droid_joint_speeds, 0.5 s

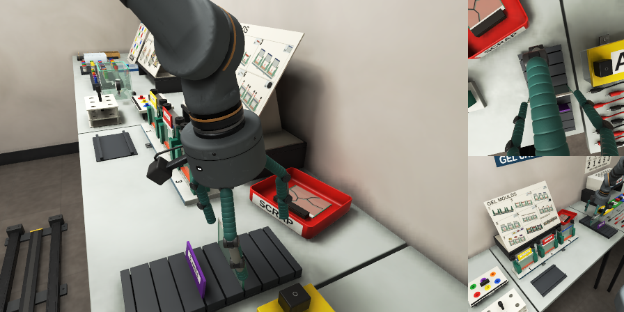R joints 40 -3 47 88 2 41 -85, 590 -354 71, 23 -1 -97, 45 -88 11, 126. Torso joints 750. Base. Camera 410 -656 399, 40 79 -47, 90 -44 2

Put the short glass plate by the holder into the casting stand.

[-0.02, 0.01, 0.03, -0.07, -0.07, 0.08, 0.04, 0.13, 0.000, 0.000, 0.000, 0.000]
